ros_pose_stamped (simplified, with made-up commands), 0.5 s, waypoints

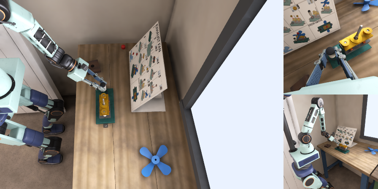R 495 31 96, 67 -18 -72, -26 -97 0, 28. Base. Camera 568 -545 1058, 12 46 -88, 99 -11 8
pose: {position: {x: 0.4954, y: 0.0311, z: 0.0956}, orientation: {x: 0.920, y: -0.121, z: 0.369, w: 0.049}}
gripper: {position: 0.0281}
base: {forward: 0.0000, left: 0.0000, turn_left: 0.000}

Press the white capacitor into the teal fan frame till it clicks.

pose: {position: {x: 0.4962, y: 0.0300, z: 0.0934}, orientation: {x: 0.920, y: -0.121, z: 0.369, w: 0.049}}
gripper: {position: 0.0151}
base: {forward: 0.0000, left: -0.0002, turn_left: 0.000}
